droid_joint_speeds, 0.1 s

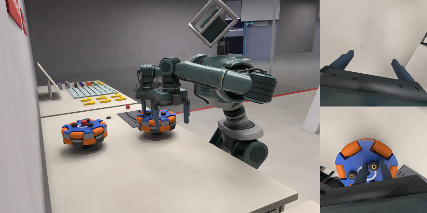R joints 88 16 -80 101 89 -100 -154, 400 -2 120, 0 0 -100, 86 -51 0, 34. L joints 114 77 -98 119 -77 101 -31, 361 339 173, 0 -1 -100, -96 -27 0, 110. Torso joints 356. Base. Camera 566 1235 480, -17 -95 -26, -98 19 -4

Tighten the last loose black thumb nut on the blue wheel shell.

[0.00, 0.00, 0.00, 0.01, 0.00, 0.00, 0.01, 0.98, 0.00, 0.01, 0.00, 0.01, 0.00, 0.00, 0.00, 0.00, 0.000, 0.000, 0.000, 0.00]
